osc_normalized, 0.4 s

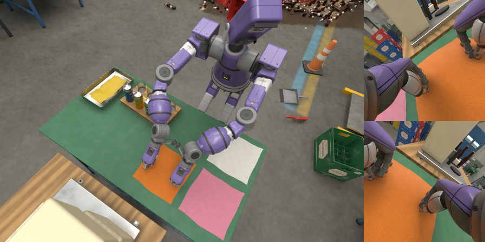R 705 -94 16, 0 0 -100, 100 -2 0, 6, tips 15 43 125, 21 52 126, 4 76 125, -13 49 122. L 711 60 15, 0 0 -100, -100 3 0, 0, tips 15 -40 124, 21 -60 125, 4 -50 125, -12 -51 122. Base. Camera 962 172 1035, -48 -23 -85, -52 85 6

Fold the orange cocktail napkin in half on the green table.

[-0.008, -0.002, 0.041, 0.000, 0.000, 0.000, 0.28, 0.002, -0.158, 0.010, 0.005, 0.192, 0.017, 0.000, 0.055, 0.000, -0.007, 0.194, 0.006, -0.021, 0.004, 0.037, 0.000, 0.000, 0.000, 0.39, 0.001, 0.124, 0.001, 0.000, -0.084, 0.000, -0.001, -0.136, 0.008, -0.001, -0.121, 0.007, 0.000, 0.000, 0.000]
